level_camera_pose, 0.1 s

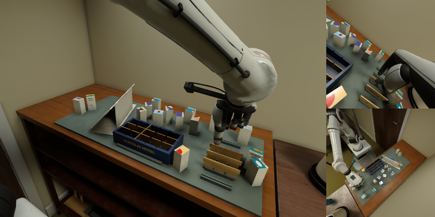R 198 338 474, 1 100 7, 38 -6 92, 5, tips 21 47 176, 22 86 178, 9 62 105, -14 57 94, -30 56 84. Base. Camera 436, 2 46 89, 100 -5 0
R549584369501600507538494592005t500500500i500500500m500500500r500500500l500500500 B500500500

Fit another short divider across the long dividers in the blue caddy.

R558587367504600507553492584005i499499500m500500499r500500499
